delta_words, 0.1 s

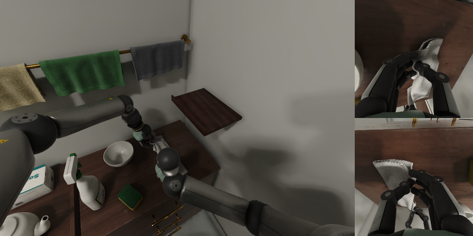R -50 647 331, -9 95 29, -85 8 -52, 2, tips 0 -8 146, 23 -2 145, 0 11 148, -23 -2 145. L -154 646 510, 22 97 13, 85 -25 46, 2, tips 0 12 146, 23 0 145, 0 -9 149, -23 1 145. Base. Head -8 42. Camera 707, 0 67 74, 100 0 0

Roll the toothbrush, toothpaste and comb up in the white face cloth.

R right 1 up 7 tipaway 0 close 2t500512495i500500500m500490496r500500500 L up 7 tipnear 1 tipleft 1 close 2t500488495i500501500m500513495r500501499
